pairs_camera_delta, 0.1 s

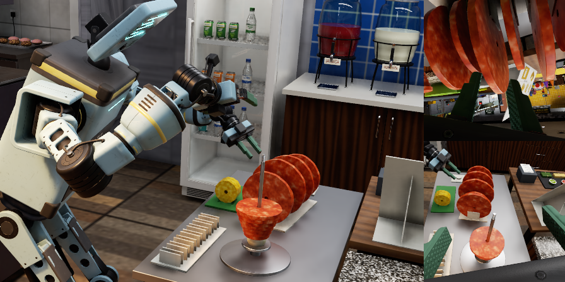R 54 -90 1467, 48 20 86, 88 -19 -44, 110. L 154 43 2067, 58 73 -35, 80 -42 43, 32. Base. Camera 869, 5 -95 -30

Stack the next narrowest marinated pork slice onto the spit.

R: position x=+0 y=+0 z=+0 | L: position x=+32 y=-7 z=+53 rotation rx=-2.6 ry=-15.6 rz=+5.6
